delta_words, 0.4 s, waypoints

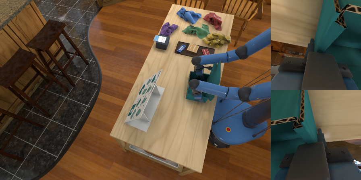R 499 1272 828, 43 90 -10, 25 -1 97, 14. L 448 1262 604, 44 89 -13, 27 1 96, 13. Base. Camera 1296, -6 87 49, 100 7 0

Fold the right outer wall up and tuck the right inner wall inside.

R right 4 down 8 near 1 tipright 4 close 3 L left 2 tipaway 0 close 5 B500500500
